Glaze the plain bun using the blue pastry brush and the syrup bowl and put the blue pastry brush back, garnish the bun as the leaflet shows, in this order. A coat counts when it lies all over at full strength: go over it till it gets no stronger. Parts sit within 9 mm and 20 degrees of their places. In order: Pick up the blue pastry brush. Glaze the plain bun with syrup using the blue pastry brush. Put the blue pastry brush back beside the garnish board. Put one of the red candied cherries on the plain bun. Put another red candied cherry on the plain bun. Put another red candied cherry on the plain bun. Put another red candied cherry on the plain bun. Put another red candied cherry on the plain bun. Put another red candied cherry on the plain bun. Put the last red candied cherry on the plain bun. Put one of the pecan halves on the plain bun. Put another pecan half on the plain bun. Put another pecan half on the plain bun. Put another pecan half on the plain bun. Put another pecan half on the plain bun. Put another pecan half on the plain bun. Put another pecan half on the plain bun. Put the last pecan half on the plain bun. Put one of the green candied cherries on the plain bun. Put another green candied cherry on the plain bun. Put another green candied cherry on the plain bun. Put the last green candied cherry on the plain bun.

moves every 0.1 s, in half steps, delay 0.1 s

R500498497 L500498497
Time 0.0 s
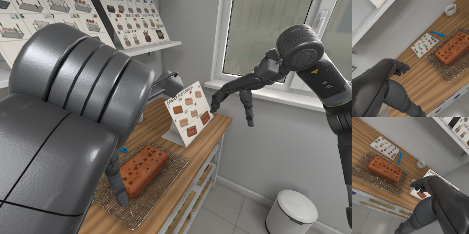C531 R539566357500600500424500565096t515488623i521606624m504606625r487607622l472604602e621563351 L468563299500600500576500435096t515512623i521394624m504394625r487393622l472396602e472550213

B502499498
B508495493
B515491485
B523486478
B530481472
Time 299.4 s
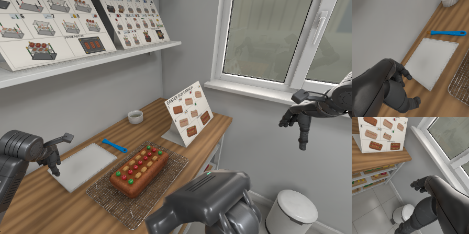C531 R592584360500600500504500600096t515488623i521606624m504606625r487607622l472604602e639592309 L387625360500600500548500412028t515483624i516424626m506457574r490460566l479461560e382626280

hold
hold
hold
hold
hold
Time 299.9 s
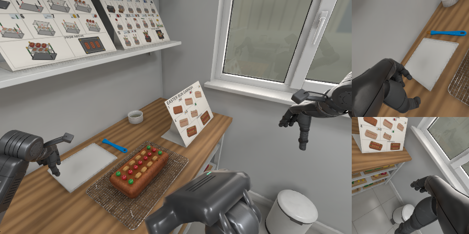C531 R592584360500600500504500600096t515488623i521606624m504606625r487607622l472604602e639592309 L387625360500600500548500412028t515483624i516424626m506457574r490460566l479461560e382626280

hold
hold
hold
hold
hold
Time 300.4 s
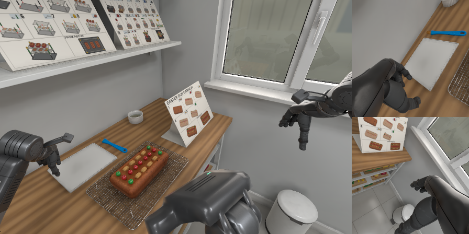C531 R592584360500600500504500600096t515488623i521606624m504606625r487607622l472604602e639592309 L387625360500600500548500412028t515483624i516424626m506457574r490460566l479461560e382626280

done
